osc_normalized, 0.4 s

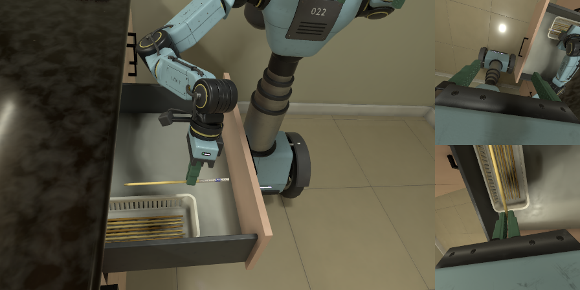R 543 -394 182, 25 -16 -95, -97 0 -26, 5. L 415 -76 565, 0 0 -100, 0 -100 0, 110. Camera 965 -477 760, -66 20 -73, 14 98 15

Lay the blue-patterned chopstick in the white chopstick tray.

[0.125, -0.298, -0.374, 0.000, 0.000, 0.000, 0.99, 0.000, 0.000, 0.000, 0.000, 0.000, 0.000, -1.00]
